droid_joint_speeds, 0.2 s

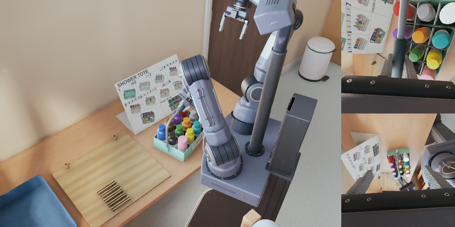R joints -27 -10 -59 81 -4 101 -112, 279 -443 470, 8 38 -92, -98 21 0, 110. L joints -44 39 11 120 -73 41 15, 363 -68 230, 47 -6 -88, -87 11 -47, 21. Torso joints 592. Base. Camera -168 1067 1412, 33 -63 -70, -89 -46 0

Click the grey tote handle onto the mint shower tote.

[0.00, 0.00, 0.00, 0.00, 0.00, 0.00, 0.00, 0.00, -0.01, 0.03, -0.02, 0.01, -0.04, -0.02, 0.05, 1.00, 0.000, 0.000, 0.000, 0.00]
